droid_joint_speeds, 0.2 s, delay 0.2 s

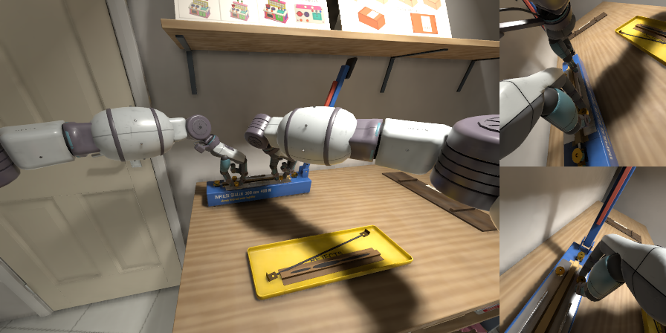R joints 136 12 -99 79 63 -100 126, 893 40 102, 16 6 -98, 52 -85 3, 7, tips 21 38 153, 24 75 155, 9 56 78. L joints -41 125 77 95 113 -51 -25, 810 214 96, 1 -3 -100, -53 85 -3, 4, tips 22 -42 152, 23 -78 155, 9 -56 78. Torso joints 283. Base. Head 14 26. Camera 267 22 443, 87 22 -44, 24 -97 0

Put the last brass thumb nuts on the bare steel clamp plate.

[-0.01, 0.00, 0.00, 0.00, -0.01, 0.00, 0.00, 1.00, 0.000, 0.000, 0.000, 0.000, 0.000, 0.000, 0.000, 0.000, 0.000, 0.00, 0.00, 0.00, 0.00, 0.00, 0.00, 0.00, 1.00, 0.000, 0.000, 0.000, 0.000, 0.000, 0.000, 0.000, 0.000, 0.000, 0.000, 0.000, 0.000, 0.00, 0.00, 0.00]
